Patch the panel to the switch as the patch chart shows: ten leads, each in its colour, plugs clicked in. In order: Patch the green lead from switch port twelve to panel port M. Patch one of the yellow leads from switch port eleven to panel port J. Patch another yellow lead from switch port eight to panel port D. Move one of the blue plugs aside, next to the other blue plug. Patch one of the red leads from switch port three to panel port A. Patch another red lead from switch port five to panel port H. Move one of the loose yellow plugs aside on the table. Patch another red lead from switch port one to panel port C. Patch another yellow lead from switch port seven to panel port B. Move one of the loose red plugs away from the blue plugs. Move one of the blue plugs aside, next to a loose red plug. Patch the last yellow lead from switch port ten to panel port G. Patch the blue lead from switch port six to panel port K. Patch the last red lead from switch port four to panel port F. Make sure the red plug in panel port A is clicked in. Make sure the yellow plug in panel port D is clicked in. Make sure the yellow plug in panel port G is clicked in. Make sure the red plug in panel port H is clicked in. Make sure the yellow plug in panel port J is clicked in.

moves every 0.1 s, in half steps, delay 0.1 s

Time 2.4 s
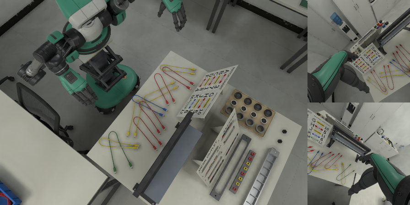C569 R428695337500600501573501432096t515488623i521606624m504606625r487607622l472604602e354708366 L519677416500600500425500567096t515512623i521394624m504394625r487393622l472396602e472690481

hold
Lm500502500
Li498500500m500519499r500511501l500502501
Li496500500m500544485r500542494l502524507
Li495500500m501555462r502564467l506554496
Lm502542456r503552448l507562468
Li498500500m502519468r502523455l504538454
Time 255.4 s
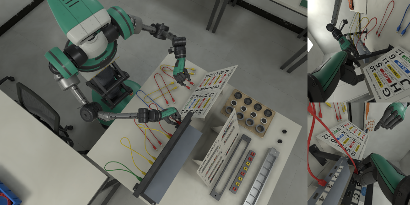C569 R534759320566560455557500582004t518534624i516560626m506546562r490543556l478542551e415759335 L548751376562559448564500577015t515475624i515432626m507457574r490460566l478461560e514769482

R498498500t500495500i500506499m500500502r500499501l500499501
R493492505t498494500i499506499m500497504r500499502l500500503 L493498503
R484486510t498498500i499502499m500499504r500498506l501498505 L485498506500504500500
R469474517t498495500i499504500m500499507r500499504l501499503 L470496507502508502500
R452466520500498500500t499497500m500500505r500497504l501498504 L458494511502510502500
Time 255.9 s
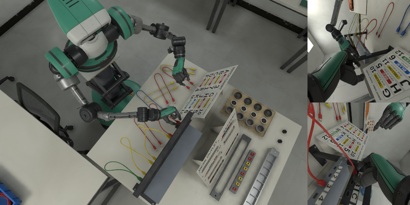C569 R533757321566560455557500582011t516529624i515565625m506544566r490541560l478541555e414759334 L546751377561559447565500576015t515475624i515432626m507457574r490460566l478461560e513769483

R434466521m500500503r500498503 L445492513502514502500
R418474515502496502500m500500502r500499503l501499503 L441494517502516500500
R399480512501494504500m500500502r500500502l500500502 L441494517502516500500
R387482510501492504500r500500502 L441498515504516503500
R379484508501492504500m500500502r500500502l500500501 L447506512504516503500
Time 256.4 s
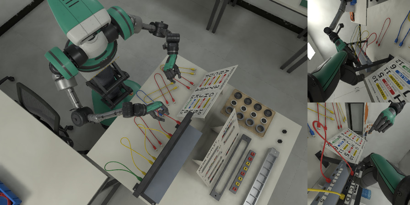C569 R513751326567560457554500584015t515526624i515569626m506543572r490539564l479539559e402763329 L532749381554560441574500567015t515475624i515432626m507457574r490460566l478461560e512769486

R379486508504492503500m500500502r500501501 L454518509504516503500
R384500505502492502500m500500502r500501501 L463528506504516503500
R391518500502492502500 L467536505504516503500
R398542491500490500500 L469540505504516503500
R405558486498488498500 L471540503504516503500
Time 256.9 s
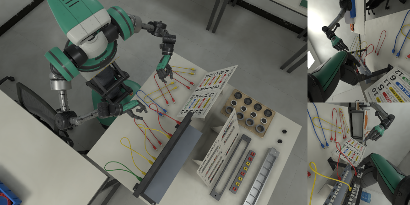C569 R485751328569561462548500588015t515526624i515569626m506543574r490540566l479539560e378768325 L521755382544563436583499556015t515475624i515432626m507457574r490460566l478461560e509772489

R410568483498488498500 L475534502504514503500
R414570484498490498500 L479528503504510503500
R419568485498490498500 L486520502502506502500
R429560486496492497500 L492510501
R449544488498494498500 L498504502500502500500
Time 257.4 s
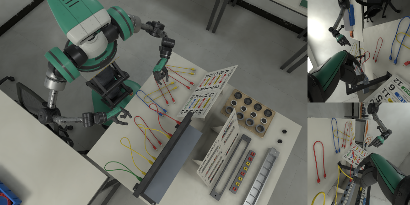C569 R463767325575559468540500592015t515526624i515569626m506543574r490540566l479539560e350772333 L516762383537565433587500549015t515475624i515432626m507457574r490460566l478461560e506775492

R467528492
R485514495500498500500
hold
hold
hold
B499502495
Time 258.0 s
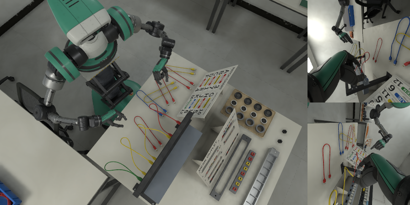C569 R458772324576557469538500593015t515526624i515569626m506543574r490540566l479539560e342773339 L516763383537565433588500548015t515475624i515432626m507457574r490460566l478461560e506775492

B498508481
B496515462
B495520449
B494521446
B495518455
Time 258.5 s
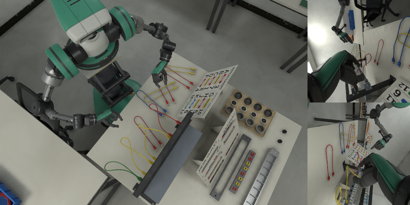C569 R450772323573558463546500589015t515526624i515569626m506543574r490540566l479539560e336773349 L513763378531565430592500540015t515475624i515432626m507457574r490460566l478461560e513775487

B497511472
hold
hold
hold
hold
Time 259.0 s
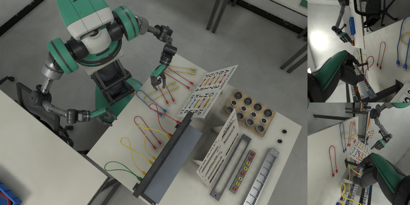C569 R443772324569557457553500585015t515526624i515569626m506543574r490540566l479539560e331773360 L510763373524565428595500532015t515475624i515432626m507457574r490460566l478461560e519775482

hold
hold
hold
R498498500
R499488504 L498492502
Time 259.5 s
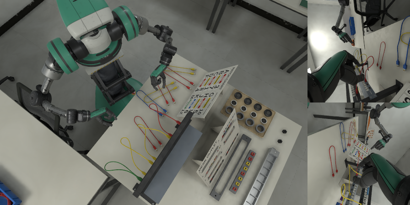C569 R443772325569558457553500585015t515526624i515569626m506543574r490540566l479539560e331773360 L510763373525565428595500532015t515475624i515432626m507457574r490460566l478461560e519775482

R499474508500502500500 L497480504
R496448512502504502500 L497462508500502500500
R493430515502504502500 L494452509
R493438515 L492454509500504500500
R494468511 L495470507
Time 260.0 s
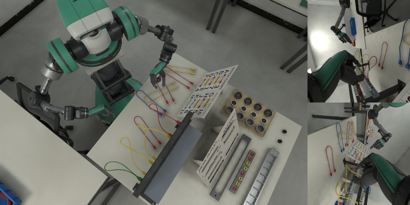C569 R442763326568558456555500584015t515526624i515569626m506543574r490540566l479539560e331770357 L509757374524565428595500531015t515475624i515432626m507457574r490460566l478461560e522772480

R494518501 L497500504
R495562495498498498500 L500528500500502500500
R499598496499498496500 L502554498
R501610506497500495500 L508568499502498500500
R502614523497502495500 L510578500502496500500
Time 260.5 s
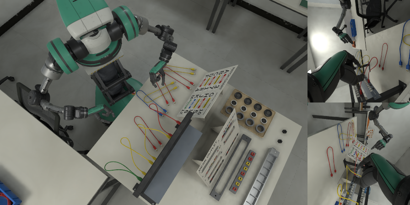C569 R441769327569557456554500584015t515526624i515569626m506543574r490540566l479539560e329773361 L509758375522565427596500529015t515475624i515432626m507457574r490460566l478461560e521773482

R504610537496504497500 L514582502502494500500
R506608550498506498500 L513584504500492500500
R507608554498506498500 L515586505500490500500
R507608556498508498500 L515588505502490500500
R510606552498508498500 L518588503502490500500
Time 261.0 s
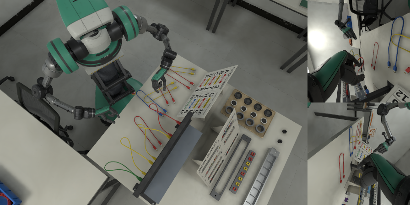C569 R442797336569554452557499582015t515526624i515569626m506543574r490540566l479539560e326782378 L512779376526565429594500535015t515475624i515432626m507457574r490460566l478461560e512780490

R517594541498508498500 L517582495502490500500
R531580523498508500500 L518574487500490500500
R550554492500508500500 L519560471498490500500
R567532462502510500500 L521550459498488498500
R581510438504512503500 L523538447496488497500e491526456
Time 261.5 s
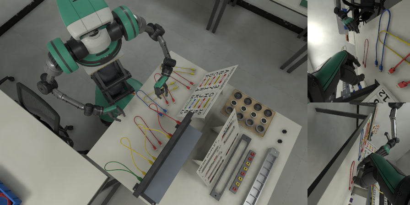C569 R449819344567552447563500578015t515526624i515569626m506543574r490540566l479539560e330789388 L517799374532566432590500543015t515475624i515432626m507457574r490460566l478461560e506784492

R591500430504512503500 L524534441496488497500e490526450
R594494424504512503500 L522530439494488497500e491524446
R594492422504512503500 L523528437494488497500e493520446
R594494422504512503500 L523528437494488497500e491518444
R594492422504512503500 L525528437494488497500e491516444
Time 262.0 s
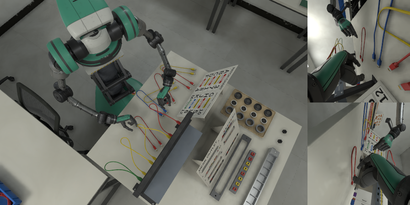C569 R470820326560555442570499571015t515526624i515569626m506543574r490540566l479539560e354797377 L522808359540563434586500551015t515475624i515432626m507457574r490460566l478461560e504790480

R594494422504512503500 L524528439494488497500e489514443
R592494424504510503500 L522530439494490497500
R584494431502510502500 L520526442496490497500
R573494439502510502500e579458454 L518522450496492497500
R554494456e553462460 L514514466496494499500
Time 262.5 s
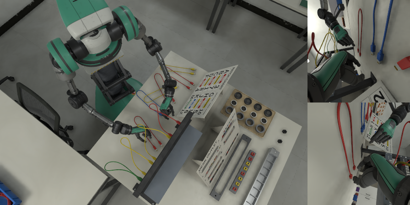C569 R493820307553558438576500565015t515526624i515569626m506543574r490540566l479539560e381793366 L528816344547560435581500559015t515475624i515432626m507457574r490460566l478461560e501793466

R533494471502504500500e531470471 L508508479496496499500
R512498486e514486486 L502504490
L501498496
hold
hold
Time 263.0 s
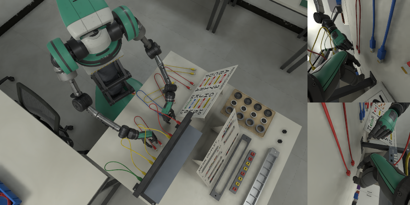C569 R500819300550559437578500562015t515526624i515569626m506543574r490540566l479539560e389787360 L530818339550558436579500562015t515475624i515432626m507457574r490460566l478461560e500794461

R500498500
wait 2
R501504496
R503510492e500492490
R504520488e503486482
R503526484498498500500
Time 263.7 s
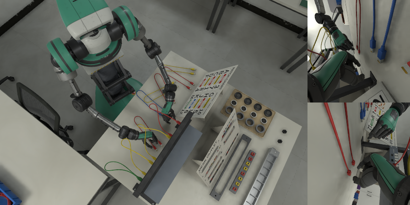C569 R501820299550559437579500562015t515526624i515569626m506543574r490540566l479539560e390787359 L530818339550558436579500562015t515475624i515432626m507457574r490460566l478461560e500794461

R502528488
R503524494500498500500
R500518498
R500512500
hold
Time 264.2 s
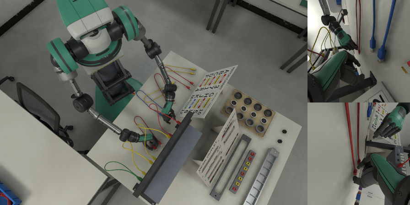C569 R501826297551559437578500563015t515526624i515569626m506543574r490540566l479539560e392785358 L530818339550558436579500562015t515475624i515432626m507457574r490460566l478461560e500794461

hold
hold
Rt500504501i500494500
hold
Rt499504500i500494500
Rt500506500i501493500
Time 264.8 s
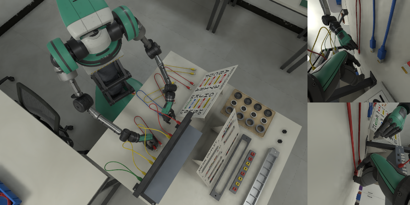C569 R501827297551559437578500563010t515529625i515564626m506543574r490540566l479539560e392785358 L530818339550558436579500562015t515475624i515432626m507457574r490460566l478461560e500794461

Rt500506500i501493500
Rt500505500i501493500
Rt500502499i500497499
Rt500508497i501491497m500500499r500500499l500500499
Rt501516495i502485494m500500497r500500497l501500497
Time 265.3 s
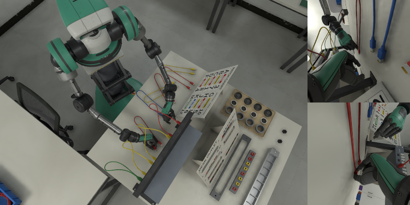C569 R501827297551559437578500563004t515532625i516558626m506543574r490540566l479539560e392785358 L530818339550558436579500562015t515475624i515432626m507457574r490460566l478461560e500794461

Rt502520493i503481492
R500498500m500500497r500500497
R500494500t502519493i503481492m500500497r500500497l501500497
R498486498500502500500m500500497
R493478495500506500500m500500497r500500497
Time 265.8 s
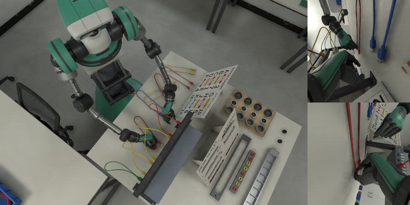C569 R501826297551559437578500563001t515534624i516557626m507544570r490540562l479539555e392785358 L530818339550558436579500562015t515475624i515432626m507457574r490460566l478461560e500794461

R486478489500514500500m500500497r500500497l500500498
R475480482500522500500
R466484472500530500500m500500497r500501498l500501498
R459486465500536500500
R458490463500540500500m500500497r499501498l500501499 L493498491500498500500
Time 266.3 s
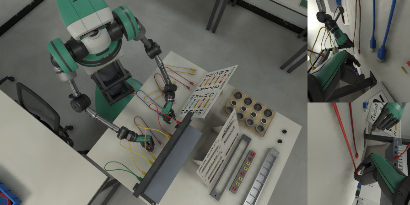C569 R495822292539559429587500549001t515534624i516557626m507544566r491540558l479540553e387786358 L530818339550558436579500561015t515475624i515432626m507457574r490460566l478461560e500794461

R456490462500540500500 L484500475
R456492462500540500500e496518522 L469500454502498500500
R454494462500542500500t503519493m500501499r500502499l500501499e496510513 L456502434502498500500
R456492460500542500500e499506508 L445500418500496500500
R458490463500540500500e505504507 L436500406500496500500e473492420
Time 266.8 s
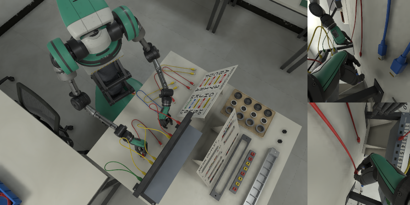C569 R483820282513559420599500516002t515534624i516557626m507544563r490542556l478541551e385791363 L524818328551559437578500563015t515475624i515432626m507457574r490460566l478461560e498794454

R463494467500536500500e507504505 L434500408500496500500e488482423
R472494475500528500500e507500505 L441498415500496500500e501472431
R481496483500520502500e506498501 L454500436e505472446
R491496490e501496496 L471500457e504478462
R496498497498504500500e497496493 L484500477e501488480
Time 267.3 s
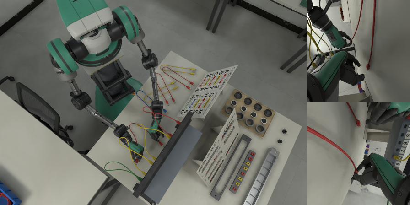C569 R475818276493559420600500492002t515534624i516557626m507545563r490543556l478541551e386791364 L510818308553559439576499565015t515475624i515432626m507457574r490460566l478461560e495790436

Le501496492
hold
hold
hold
hold
L503504496500496500500
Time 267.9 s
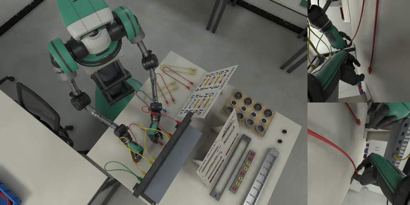C569 R475818275493558419600499491002t515534624i516557626m507545563r490543556l478541551e385791363 L508818307553559439576500565015t515475624i515432626m507457574r490460566l478461560e495788434

L505510493500494500500e501494492
L509516485500490500500e503490484
L513522482500486500500e493490479
L511526480500486502500e482494475
L511528484500488502500
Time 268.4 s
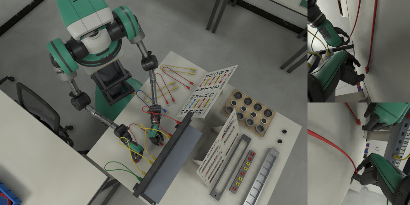C569 R475818275493558419600499491002t515534624i516557626m507545563r490543556l478541551e385791363 L511822304557559443571500571015t515475624i515432626m507457574r490460566l478461560e494787431

L506524489500492500500
L503520496
L502516500
L500512500
hold
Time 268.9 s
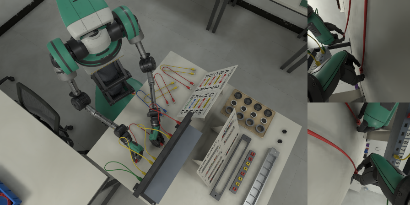C569 R475818275493558419600499491002t515534624i516557626m507545563r490543556l478541551e385791363 L512828302560559446567500574015t515475624i515432626m507457574r490460566l478461560e491786427

hold
L500502502
Lt500495500i500505500
hold
Lt501495500i501506500
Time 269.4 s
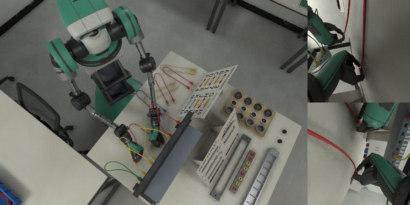C569 R475818275493558419600499491002t515534624i516557626m507545563r490543556l478541551e385791363 L512828302560559446567500574013t514473624i515433626m507457574r490460566l478461560e491786427

Lt501496500i501507500
Lt501496500i501507500
Lt500496500i501508499
Lt500496500i501509499
Lt500496500i501508499
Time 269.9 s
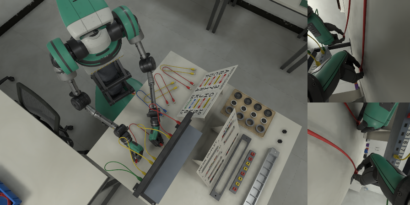C569 R475818275493558419600499491002t515534624i516557626m507545563r490543556l478541551e385791363 L512828302560559445567500574004t515467624i515440626m507457574r490460566l478461560e491786427

Lt500497499i501506498
Lt501490496i502512495m500500498r500499498l501499498
Lt502483493i503519492m500500497r500500497
Lt502482493i503520492m500500497l501499497
L502498500m500500497r500500497
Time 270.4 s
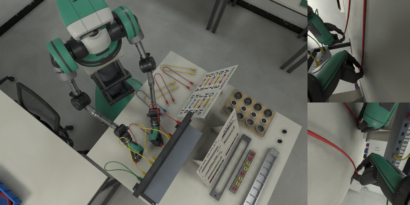C569 R475818275493558419600499491002t515534624i516557626m507545563r490543556l478541551e385791363 L512828302560559445567500574001t515465624i516442626m507457572r490460564l479460558e491786427

L502492500m500500497r500500497l501500498
L502478500m500500497l500500498
L500462500t501489497i502514495m500500497r500500497l500500498
L500456500t501493498i502509497m500500497l500500498
L500466502m500500497r500499497l500499498
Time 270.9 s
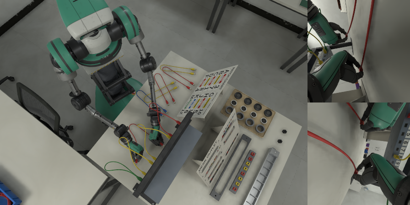C569 R475818275493558419600499491002t515534624i516557626m507545563r490543556l478541551e385791363 L512823302560559446567500574002t515466624i516442626m507456567r490460560l479460555e492786427

L500480500m500500497l500499498
L500492500r500499498l500499498
hold
Lm500499499r500499499l500499499
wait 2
R492500509502500500500 L500500510r499499499
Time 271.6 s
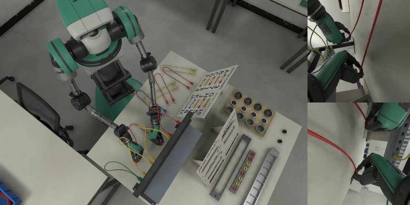C569 R475818275493558419600499491002t515534624i516557626m507545563r490543556l478541551e385791363 L512819302560559446567500574003t515466624i516442626m507455563r490458557l478458551e492786428

R483500519 L500500522500502500500
R466500537504498501500 L498500546500506500500
R448502554504496501500 L497500566498510500500
R432502570506494501500 L496502586500512500500t502491498
R424504581508494501500 L496502597500514500500t502489497i501511496
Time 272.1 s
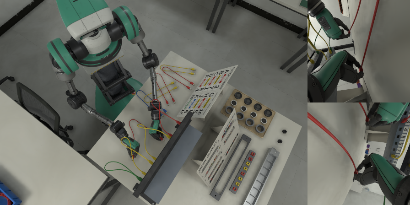C569 R467819284495561421600500493002t515534624i516557626m507545563r490543556l478541551e377794366 L512820312557559443571500571003t515466624i516442626m507455563r489457556l478458551e496789436

R419504584508494501500 L497502603500514500500t502487496i502513495m500500499
R419504586508494501500 L497504605500514500500t502485495i502515494
R419504586508494501500 L497504603500514500500t502483495i503516494
R419504584508494501500 L497504603500514500500t502482494i503518493
R423504583508492501500 L498500599502514500500
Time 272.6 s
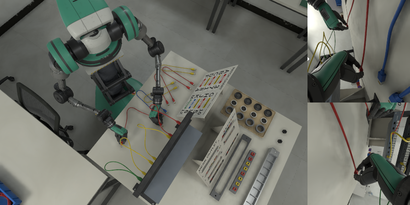C569 R448820306499566425600500499002t515534624i516557626m507545563r490543556l478541551e353796377 L511821337550559436578500562002t516466624i516443625m507455563r489457556l478458551e505791462

R430502578508490501500 L499494591502512500500
R444498568512484504500e420460517 L500484575502510500500
R461494554513478506500 L500472561502508502500
R479488541515472507500 L503458543504506503500
R491488533517468509500 L503450529506504503500
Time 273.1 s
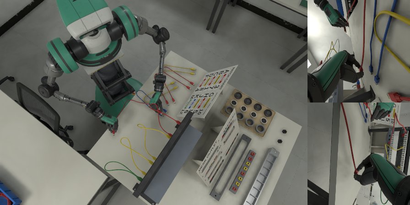C569 R435819323507572431599502513002t515534624i516557626m507545563r490543556l478541551e331788383 L510817357544560433584500555002t516466624i516442626m507455563r489457556l478458551e514781483

R497484528519464509500 L504444523506504503500
R497484528519464509500 L505442521506502503500t502485495i503516494
R499482528519464509500 L505442521506502503500t501487496i502514495
R499484528519464509500 L503442521506502503500t501489496i502512496l500500499
R500484526519462507500 L502442523506504503500t500492498i501508498
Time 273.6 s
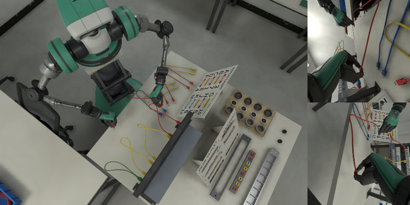C569 R434816332520582447591505542002t515534624i516557626m507545563r490543556l478541551e324773368 L511803362541564435585500553002t516466624i516442626m507455563r489457556l478458551e520772488

R500484526519462507500e507478469 L502444523506504503500
R500482524519464509500 L504444523506504503500t501492498i502510497l501500500
R502484527517464509500 L503444521503502505500t501493498i502510497
R502486525515468507500 L503448519503502505500t501492497i502511496
R501488520515472507500 L503456517504502503500i501509497
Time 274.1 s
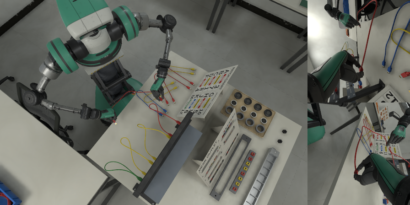C569 R435813339527590467573503568002t515534624i516557626m507545563r490543556l478541551e326768360 L512789368537568436586500551003t516466624i516442626m507455562r489457556l478458551e524762491

R500490514511480506500 L502468512504502501500
R501494508508486503500 L501480506
hold
hold
hold
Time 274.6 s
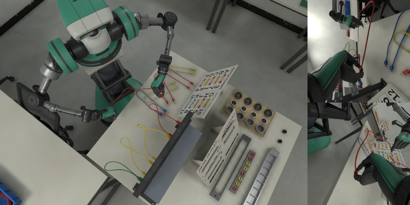C569 R435811342528593477563500577002t515534624i516557626m507545563r490543556l478541551e330770358 L512783370536569437587500550003t516466624i516442626m507455562r489457556l478458551e526757493

B502497503
B509487512
B518473525
B526461536
B531455542
